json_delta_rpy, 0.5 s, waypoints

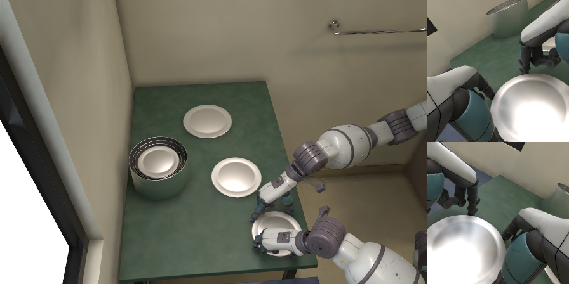R 754 33 17, -3 13 -99, 96 27 1, 77, tips 20 -9 153, 21 122 155, 9 54 84. L 747 162 17, -1 -14 -99, -99 12 -1, 75, tips 20 10 153, 21 -119 155, 9 -54 84. Base. Camera 887 774 1141, 6 -69 -72, -100 -9 0

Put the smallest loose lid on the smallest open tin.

{"right": {"position": {"x": 11.8, "y": 0.2, "z": 37.0}, "rotation": {"roll": -0.1, "pitch": 0.1, "yaw": 0.8}, "grip": 0.50, "thumb": {"thumb_x": 1.7, "thumb_y": 11.3, "thumb_z": 3.0}, "index": {"index_x": 1.2, "index_y": -7.4, "index_z": 1.8}, "middle": {"middle_x": 0.0, "middle_y": 1.1, "middle_z": -4.3}}, "left": {"position": {"x": 9.9, "y": -1.2, "z": 36.7}, "rotation": {"roll": 0.1, "pitch": 0.3, "yaw": 0.3}, "grip": 0.46, "thumb": {"thumb_x": 1.9, "thumb_y": -11.3, "thumb_z": 2.1}, "index": {"index_x": 0.0, "index_y": 9.0, "index_z": 1.0}, "middle": {"middle_x": 0.0, "middle_y": -1.1, "middle_z": -4.3}}, "base": {"forward": 0.1, "left": 0.0, "turn_left": 0.0}}
